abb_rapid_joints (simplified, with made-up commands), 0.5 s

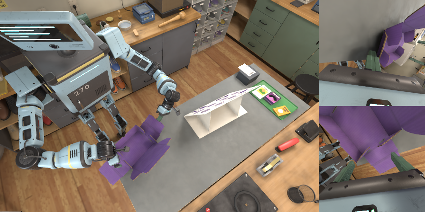R joints 89 33 -83 92 89 -86 -11, 474 -135 116, -10 15 -98, 92 -36 -14, 106. L joints 39 37 -26 95 82 -83 30, 462 195 57, 4 -67 -74, 4 -74 67, 0. Torso joints 502. Base. Camera 854 -182 1114, -38 38 -84, 70 71 1
T_ROB_R: MoveAbsJ [88.7,33.5,-82.7,92.2,88.6,-86.3,-10.7], v10, fine, tool0;
T_ROB_R: g_MoveTo 106.0;
T_ROB_L: MoveAbsJ [39.3,37.0,-26.0,95.2,81.7,-83.2,30.3], v10, fine, tool0;
T_ROB_L: g_MoveTo 0.0;
Set_torso [501.8];
Set_base [0.0,0.0,0.0];

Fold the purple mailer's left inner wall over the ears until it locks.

T_ROB_R: MoveAbsJ [92.4,29.2,-87.1,94.4,81.1,-89.2,-28.0], v40, fine, tool0;
T_ROB_L: MoveAbsJ [39.4,37.0,-26.0,95.2,81.7,-83.2,30.3], v10, fine, tool0;
T_ROB_L: g_MoveTo 0.3;
Set_base [-0.1,0.1,0.0];
